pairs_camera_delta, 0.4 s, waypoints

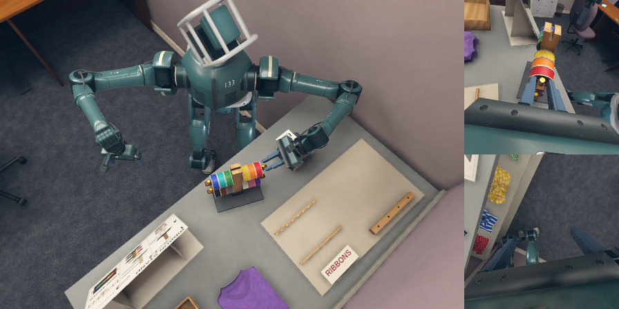R -409 30 1212, 1 41 91, -100 -6 4, 110. L 128 37 1144, -78 45 44, -29 -87 40, 23. Base. Camera 1274, -1 -41 -91

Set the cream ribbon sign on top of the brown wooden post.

R: position x=+0 y=+0 z=+0 | L: position x=+38 y=-3 z=-7 rotation rx=+0.2 ry=-0.4 rz=-1.8
